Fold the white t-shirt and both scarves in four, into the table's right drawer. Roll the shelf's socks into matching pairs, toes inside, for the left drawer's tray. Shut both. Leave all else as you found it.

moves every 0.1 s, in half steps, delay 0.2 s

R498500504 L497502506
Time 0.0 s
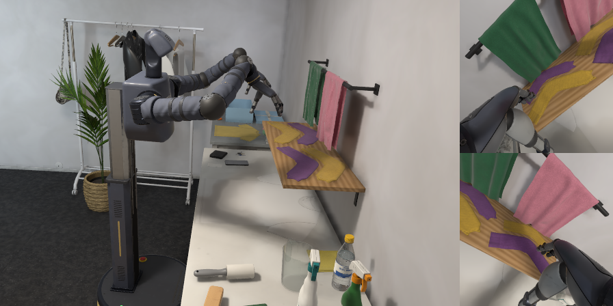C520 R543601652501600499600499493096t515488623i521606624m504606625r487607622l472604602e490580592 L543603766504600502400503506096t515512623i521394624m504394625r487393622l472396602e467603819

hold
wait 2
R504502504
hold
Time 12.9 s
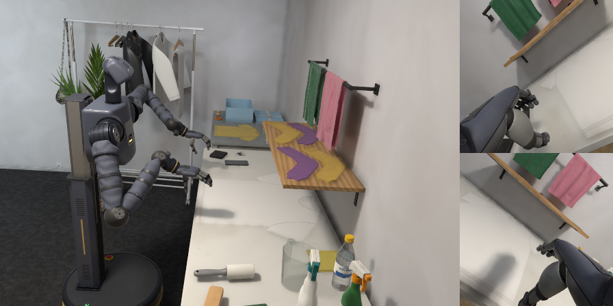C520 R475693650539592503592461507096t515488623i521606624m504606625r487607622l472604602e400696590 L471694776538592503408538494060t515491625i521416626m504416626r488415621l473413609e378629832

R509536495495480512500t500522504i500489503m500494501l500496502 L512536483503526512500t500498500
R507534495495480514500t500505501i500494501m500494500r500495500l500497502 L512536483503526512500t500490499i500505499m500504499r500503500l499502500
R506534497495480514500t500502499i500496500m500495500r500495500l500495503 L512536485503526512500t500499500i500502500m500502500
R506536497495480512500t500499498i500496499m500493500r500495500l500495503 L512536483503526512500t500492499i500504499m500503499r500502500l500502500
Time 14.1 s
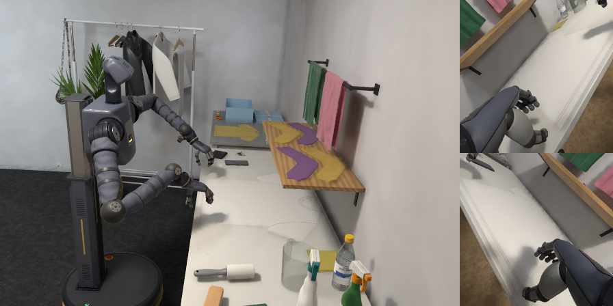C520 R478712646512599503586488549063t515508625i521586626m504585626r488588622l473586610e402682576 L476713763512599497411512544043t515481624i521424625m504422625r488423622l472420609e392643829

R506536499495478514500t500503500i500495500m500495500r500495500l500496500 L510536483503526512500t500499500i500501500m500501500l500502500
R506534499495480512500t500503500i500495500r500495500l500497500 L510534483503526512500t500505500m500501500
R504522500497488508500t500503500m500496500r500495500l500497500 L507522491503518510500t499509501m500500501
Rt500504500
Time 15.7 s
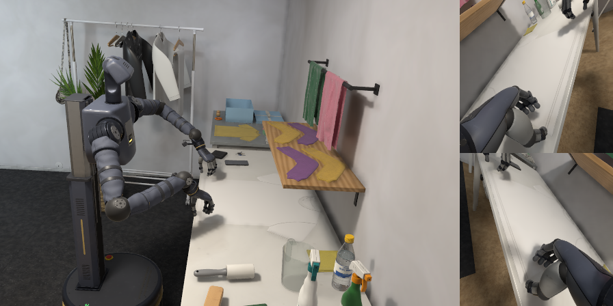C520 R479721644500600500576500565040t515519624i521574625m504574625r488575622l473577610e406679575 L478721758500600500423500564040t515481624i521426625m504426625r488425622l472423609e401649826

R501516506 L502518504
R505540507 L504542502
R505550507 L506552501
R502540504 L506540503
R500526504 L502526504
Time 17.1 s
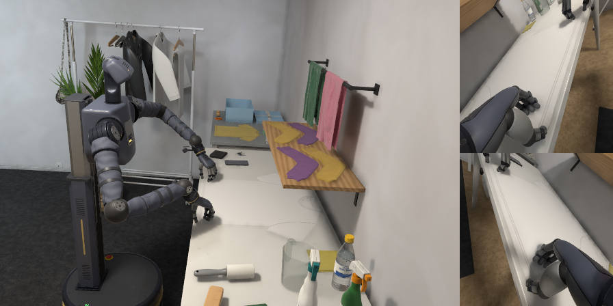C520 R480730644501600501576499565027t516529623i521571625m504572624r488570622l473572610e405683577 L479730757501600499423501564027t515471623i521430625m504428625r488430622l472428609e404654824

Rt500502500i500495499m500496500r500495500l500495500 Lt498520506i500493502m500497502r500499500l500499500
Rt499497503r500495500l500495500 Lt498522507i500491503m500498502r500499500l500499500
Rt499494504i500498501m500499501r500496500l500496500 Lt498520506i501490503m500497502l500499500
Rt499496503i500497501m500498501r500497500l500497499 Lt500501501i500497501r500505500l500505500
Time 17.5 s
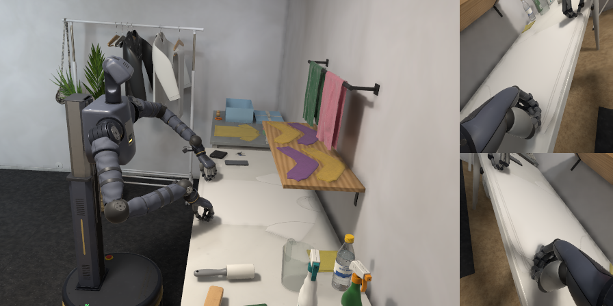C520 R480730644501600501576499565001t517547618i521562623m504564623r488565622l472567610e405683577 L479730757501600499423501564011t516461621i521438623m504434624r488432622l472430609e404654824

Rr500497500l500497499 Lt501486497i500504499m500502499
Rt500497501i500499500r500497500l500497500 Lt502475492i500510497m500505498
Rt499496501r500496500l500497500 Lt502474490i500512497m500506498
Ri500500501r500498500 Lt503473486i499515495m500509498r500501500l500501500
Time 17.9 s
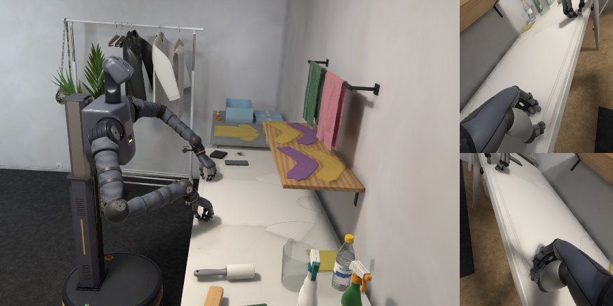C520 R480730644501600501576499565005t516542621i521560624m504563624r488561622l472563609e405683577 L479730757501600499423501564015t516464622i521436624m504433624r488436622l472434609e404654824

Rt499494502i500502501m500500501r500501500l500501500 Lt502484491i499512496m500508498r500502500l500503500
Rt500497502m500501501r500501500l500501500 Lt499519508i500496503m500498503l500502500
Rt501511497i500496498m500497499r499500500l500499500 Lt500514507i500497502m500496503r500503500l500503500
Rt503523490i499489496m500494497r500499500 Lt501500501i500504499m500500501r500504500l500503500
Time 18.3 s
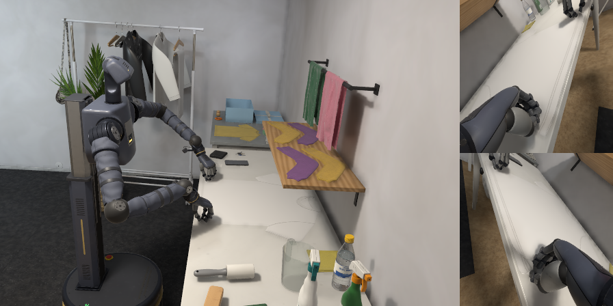C520 R480730644501600501576499565010t515537623i521560624m504563625r488559622l472561609e405683577 L479730757500600499423501564000t516447616i521441623m504442622r488437622l472436609e404654824

Rt502521491m500493498r500498500 Lt500509502i500498501m500500501r499500500l501500500
Rt503524486i499485494m500492497 Lt500503501m500499501r500503500l501503500
Rt504525486i499484494 Lt500497500i500502500m500501500
Rm500494498r500499500l500499500 L499510506t499504502i500499501m500501501r500501500l500501500
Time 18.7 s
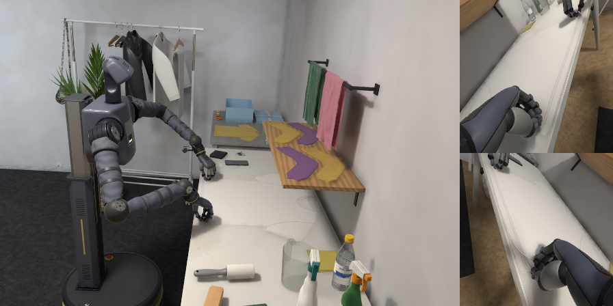C520 R480730644501600501576499565000t516545620i521559624m504558623r488558622l472560609e405683577 L479730757501600499423501564003t516459622i521442624m504440624r487440622l472438609e404654824

Rt503522488r500499500 Lt500497499i500502500m500502500r500503500l500503500
Rt503519490i500486495r500498500l500498500 Lt499508502i500499501m500501501r500499500l500499500
Rt502515493i501488496m501497500r500498500l500498500
Rt503521489i500484494m501496499 Lt500501500i501500500r500502500l500502500
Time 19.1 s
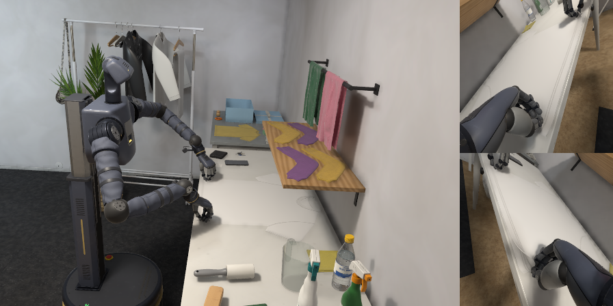C520 R480730644501600500576499565000t516547620i520559624m504556623r488556622l472558609e405683577 L479730757501600499423501564004t515461623i521443625m504441625r488442622l473441610e404654824

Rr500499500 Lt501486495i500506498m500503498r500504500
Ri499484494m500495499r500499500l500499500 Lt503476489i499512495m500506497
Rt503520490m500496499 Lt503475488i499513495m500507497
Rt504529482i499479491m500493497 Lt505472482i499518491m500508496l500501500
Rt505531479i499477490m501492496r500499500 Lt500510504i500500501m500499502r500503500l500504500
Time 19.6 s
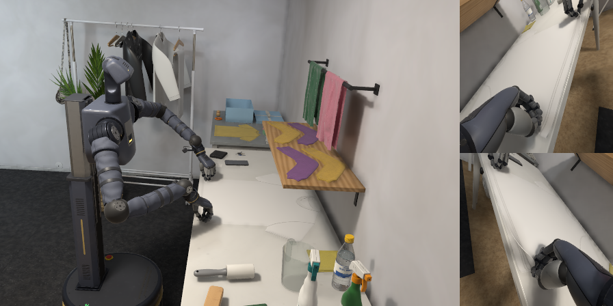C520 R480730644501600500576499565000t516547621i521559624m504555623r488555622l472557609e405683577 L479730757501600499423501564000t515452620i521444624m504445623r488446622l473443610e404654824

Rt505532479l500499500 Lt500509505i500501501m500501502r500505500l500506500
Ri503476490m501497499 Lt500508505r500505500l500506500
Lt501502503i500503501m500503501r500505500l500505499
Ri500475489m500496499r500499500l501499500 Lt501498501i500504500m500504500
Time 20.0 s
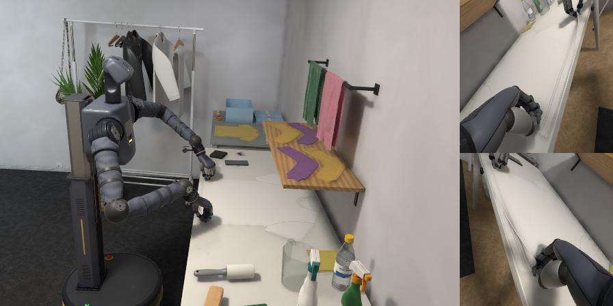C520 R480730644501600500576499565000t516550619i520560625m505550620r488554622l472556609e405683577 L479730757501600499423501564000t514457623i521444625m504446625r488449622l472447610e404654824

Rt506529480i501474489 Lt501496500i500505500m500505500
Lt500495500i500506499m500505500
Rt506530480r500499500l500499500 Li500507499m500505500
Lt502486495i499509497m501504498
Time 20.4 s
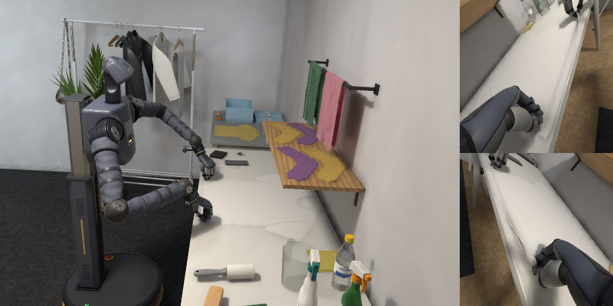C520 R480730644501600500576499565000t515550620i519559625m505549621r488553622l473555609e405683577 L479730757501600499423501564000t515457625i521447626m504450626r488453622l472451609e404653824

Rm500496498 Lt504467484i497520491m501510495
Lt507453471i496527486m502514492
Lt508454470i496528485
Ri500473488
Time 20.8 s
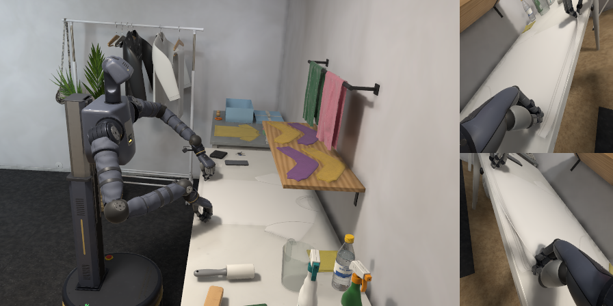C520 R480730644501600500576499565000t516550620i520560625m504549621r488552622l472554609e405683577 L479730757501600499423501564000t514453624i522450626m503453625r488453622l472451609e404654824

Lt508459472
hold
Rr500499500
Rl500499500
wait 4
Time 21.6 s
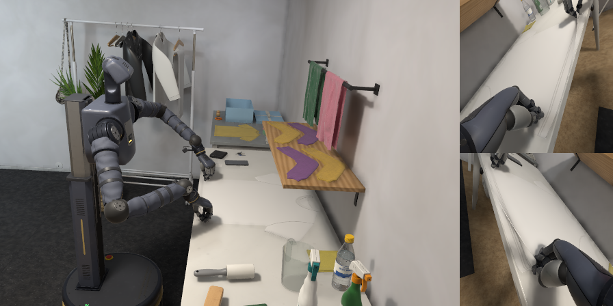C520 R480730644501600500576499564000t516551620i521559625m504548621r488552622l472553609e405683577 L479730757501600499423501564000t514449623i522450626m503453625r488453622l472451609e404654824

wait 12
L499508506
L499496506t507465478i496523488m502510494r500499500l500499501
L501484506t504481490i497514494m501505497r500498500l500498501
Rt505530479 L501484506t502509500i499496499m501491500r500492500l500489501
Lt502508501i500499500m500497500r500496500l500496500
L501502506t503516502i502493500m501490501r500489500l500490500
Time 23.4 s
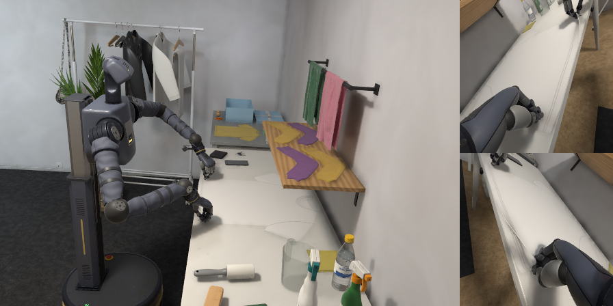C520 R480730644501600500576499565000t516551620i521559625m504548621r488552622l472553609e405683577 L479727758500600500423500564000t512450623i519448626m503451625r488451622l472448610e403652825

L501504506t501511502i500499499m500494501r500496500l500498499
Lt501519502i500490500m499485502r500489500l500493499
L499506506t500505501i500498500m501497500r500498500l500498500
Lt500510501i500490500m501491500r500491500l501491500
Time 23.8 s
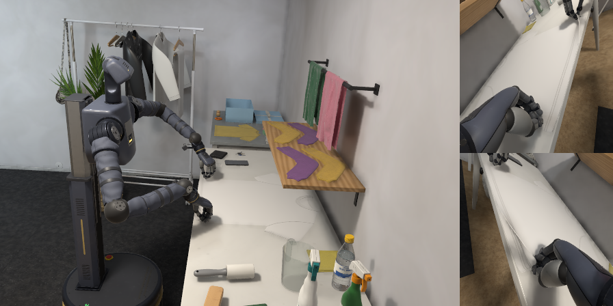C520 R480730644501600500576499565000t516551620i521559625m504548621r488552622l472553609e405683577 L479727758500600500423500564005t515463624i521443625m503443625r488442622l472441609e402652825

L499506506t500503500i500497499m501498499r500497500l500495500
L499504506t500511500i500489500m500489500r500489500l500488500
L499504508t500502500i500498500m500498500r500499500l500498500
Lt500509500i500491500m500491500r500492500l500491500
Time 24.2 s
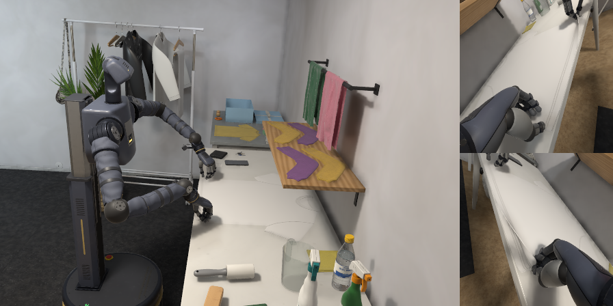C520 R480730644501600500576499565000t516551620i521559625m504548621r488552622l472553609e405683577 L478727759500600500423500564022t515471624i521435625m504435625r488434622l472432609e402652825

Lt500502500i500498500m500498500r500498500l500498500
L499504506t500511500i500490500m500490500r500489500l500490500
Li500492500m500492500l500492500
hold
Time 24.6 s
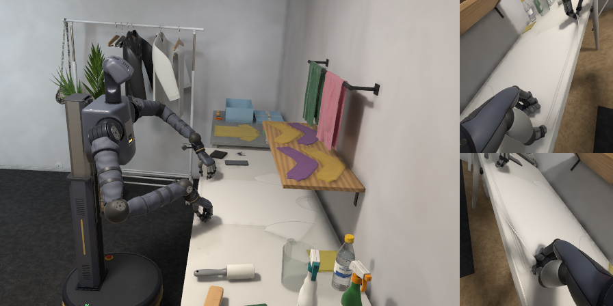C520 R480730644501600500576499565000t516551620i521559625m504548621r488552622l472553609e405683577 L478727759500600500423500564036t515478625i521428626m504428625r487427622l472425609e402651826

L502506504
L502510504r500499500
L502516504
L502518504
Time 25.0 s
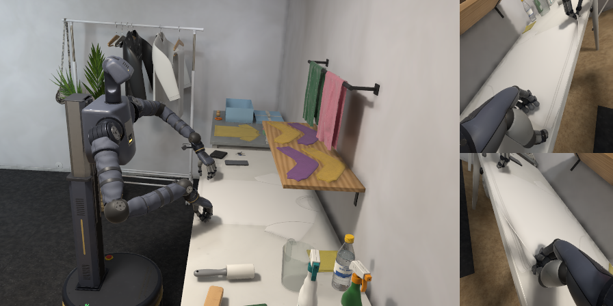C520 R480730644501600500576499565000t516551620i521559625m504548621r488552622l472553609e405683577 L478727759500600500423500564050t515485625i521421625m504421625r487421622l472418609e401651826

L502516504
L502516504
L500516504
L500512504
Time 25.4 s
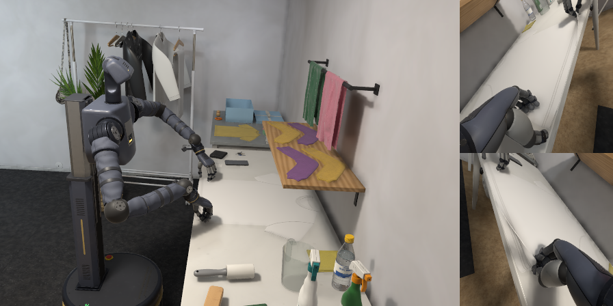C520 R480730644501600500576499565000t516551620i521559625m504548621r488552622l472553609e405683577 L478730760500600500423500564050t515486625i521421625m504421625r487420622l472418609e402652825

L500512504
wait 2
Lt500499499r500503500l500503500
Lt501493499i500503500m500501500r500506500l500506500
Lt500496500m500503500r500503500l500503500
Lt501492500i500505500m500502500r500504500l500503500
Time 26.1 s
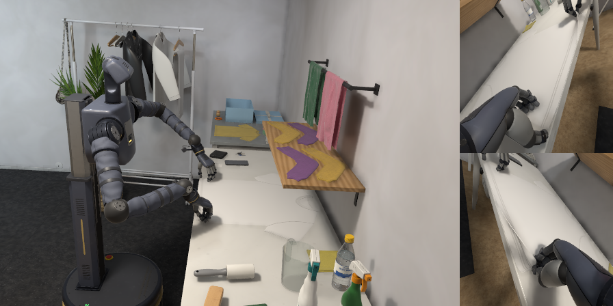C520 R480730644501600500576499565000t516551620i521559625m504548621r488552622l472553609e405683577 L478730759501600499423501564048t515484624i521421625m504421625r487423622l472421609e402653825

Lt502478495i499513498m500507499r500503500l500503500
Lt503465489i499520496m500510498r500504500l500504500
Lt503469489i499520496m500511498r500505500l500505500
Lt501486495i500513497m500508499r500506500l500506500
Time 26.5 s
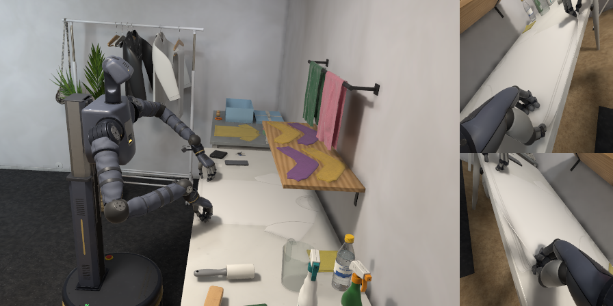C520 R480730644501600501576499565000t516551620i521559625m504548621r488552622l472553609e405683577 L478730759501600499423501564018t517463620i521431624m504428624r488427622l472425609e402653825

Lt499504503i500504500m500505500r500508500l500508500
Lt499507504i500501501m500503501r500505500l500505500
Lt498514506i500496502m500499501r500500499l501500500
Lt498520506i501491503m500495502r500495500l501495500
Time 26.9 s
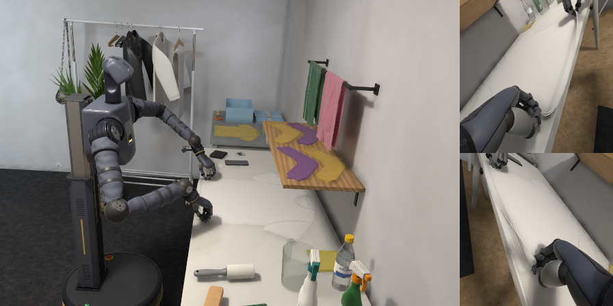C520 R480730644501600500576499565000t516551620i521559625m504548621r488552622l472553609e405683577 L478730759501600499423501564000t517453618i520441623m504435623r488435622l472433609e402653825

Lt498520505i501489503m500494502r500494500l500494500
Li501488502l500496500
Lt500507501i500489501m500496501
Lt500504500i500490501m500497501
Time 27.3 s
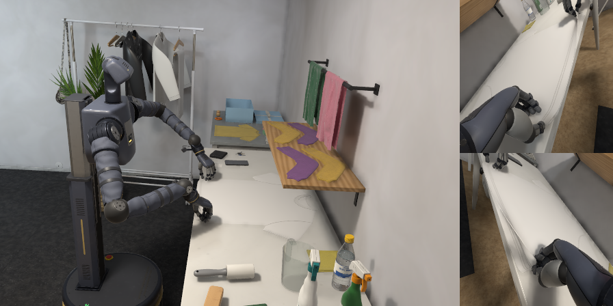C520 R480730644501600500576499565000t516551620i521560625m504548621r488552622l472553609e405683577 L478730759501600499423501564026t515474624i521435625m504431625r487430622l472428609e402653825

Li500491501m500497501
Lt500494499i500498500m500501500r500505500l500505500
Lt501484497i500506499m500504499
Lt503471491i500513497m500507498
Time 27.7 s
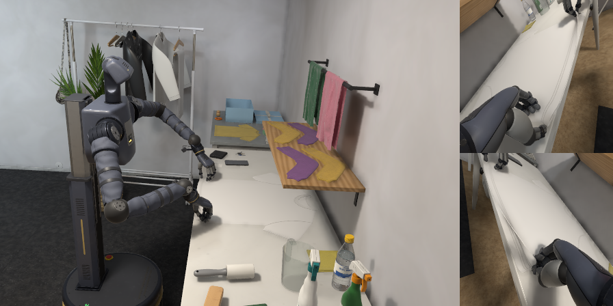C520 R480730644501600500576499565000t516551620i521559625m504548621r488552622l472553609e405683577 L478730759501600499423501564032t515477624i521429625m504429625r487430622l473428609e402653825

Lt504466485i500519495m500510497
Lt504471485i499517494m500510497r500502500l500502500
Lt502485493i499512497r500503500l500503500
Lt503488495i499514496r500504500l500503500
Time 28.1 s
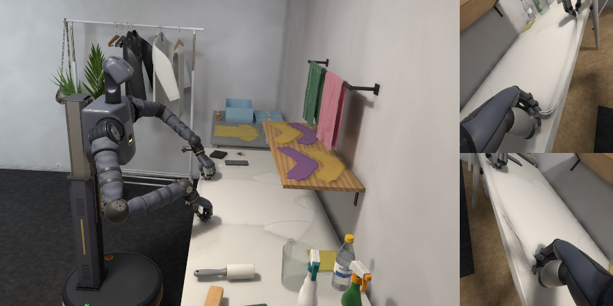C520 R480730644501600500576499565000t516551620i521559625m504548621r488552622l472553609e405683577 L478730759501600499423501564000t516449616i521439623m504439622r488435622l472433609e402653825

Lt503494498i500512496m500502500r500504500l500504500
Lt503491496i500514495m500504500r500504500l500504500
Lt503493497i499513496r500503500l500504500
Lt504485492i499518494m500506499r500503500
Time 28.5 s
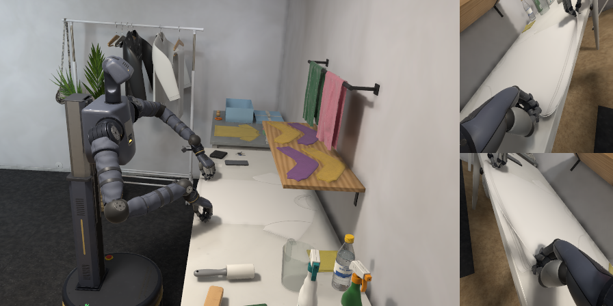C520 R480730644501600500576499565000t516551620i521559625m504548621r488552622l472553609e405683577 L478730759501600499423501564000t516446616i521440624m504441622r488439622l472437609e402653825

Lr500503500l500503500
Lt505480487i499521491m501507497
Lt505481488i498518492m501507497r500503500l500503500
Lt504484491i497515494m501506498
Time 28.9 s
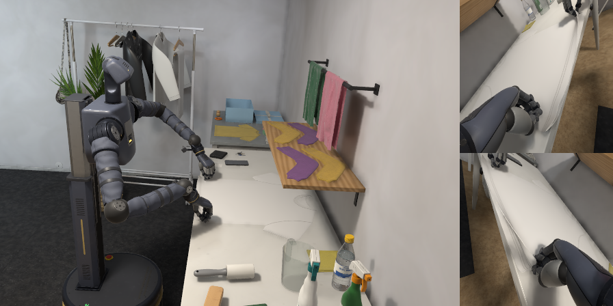C520 R480730644501600500576499565000t516551620i521559625m504548621r488552622l472553609e405683577 L478730759501600499423501564000t515445616i523445623m504444623r488443622l472441609e402653825

Lt500515507i498496501m500496502
Lt502504504i499503500m500499501
Lt501514508i500499502m500499502r500504500l500504500
Lt501512507i499501502m500501502r500505500l500506500
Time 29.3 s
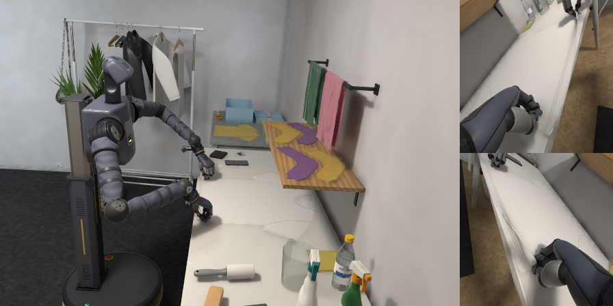C520 R480730644501600500576499565000t516551620i521559625m504548621r488552622l472553609e405683577 L478730759500600499423501564000t514446618i522444624m504444623r488445622l472443609e402653825

Lt501510506i499503501m500502501r500506500l500506500
Lt501507504i499505500m500504500r500505500l501505500
Lt502505504i500506499m500505500
Li500507499m500506500
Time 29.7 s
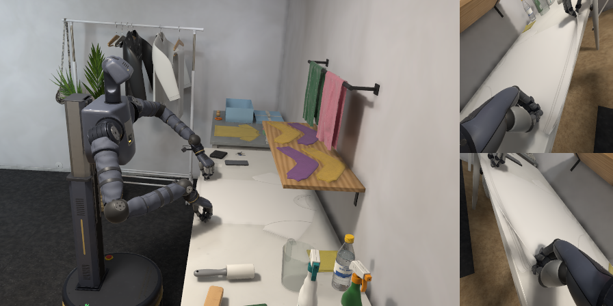C520 R480730644501600500576499565000t516551620i521560625m504548621r488552622l472553609e405683577 L478730759501600499423501564000t513449621i521445626m504445626r487451622l472449610e402652825

Lt502504502i500508498m501507499
Lt503494498i498511497m501507498
Lt505476488i497520491m501511494
Lt507461476i495528486m501515492
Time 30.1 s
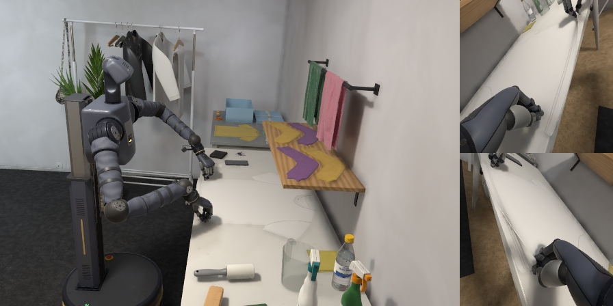C520 R480730644501600501576499565000t516551620i521560625m504548621r488552622l472553609e405683577 L478730759501600499423501564000t514450623i523447627m504449627r487453622l473451610e402653825

Lt509459473i496530484m502516491
hold
hold
Lt508463474i495527485
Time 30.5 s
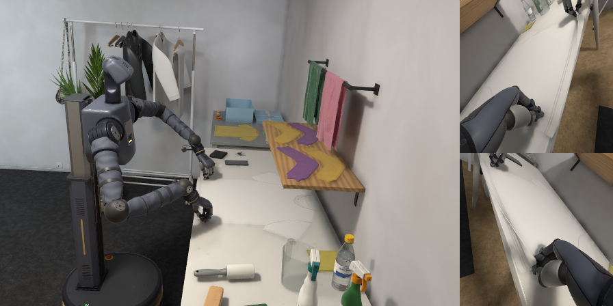C520 R480730644501600501576499565000t516551620i521560625m504548621r488552622l472553609e405683577 L478730759501600499423501564000t514446622i522450626m503449626r487453622l473451610e402653825

hold
hold
hold
hold
hold
Lt508465475
hold
hold
hold
Lm502514492
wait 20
L497492506t508467477i495525487
L497474506500500500500t505478486i496519490m502510494r500499500l499499500
L495478506497494492500t502504499i498503497m500497498r500492500l499492500
L491498505491488485500t501513503i499500499m500499499r500495500l499495500
